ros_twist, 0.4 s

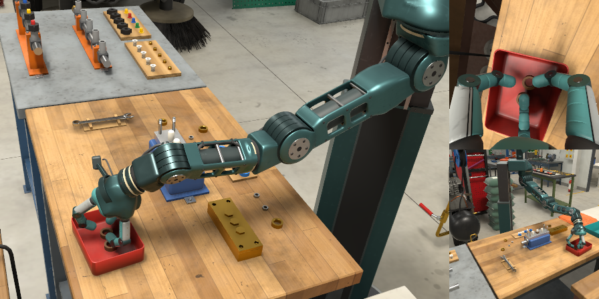R 435 -607 22, -7 -33 -94, -36 89 -29, 32, tips 0 -24 136, 21 12 136, -21 12 136. Base. Camera 1231 -281 807, -83 -9 -55, -17 98 9

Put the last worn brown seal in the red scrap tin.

twist: {linear: {x: -0.002, y: 0.001, z: 0.059}, angular: {x: 0.00, y: 0.00, z: -0.01}}
gripper: {position: 0.034}
thumb: {thumb_x: 0.000, thumb_y: -0.003, thumb_z: 0.000}
index: {index_x: 0.002, index_y: -0.001, index_z: 0.000}
middle: {middle_x: -0.002, middle_y: -0.001, middle_z: 0.000}
cmd_vel: {linear: {x: 0.000, y: 0.000}, angular: {z: 0.000}}
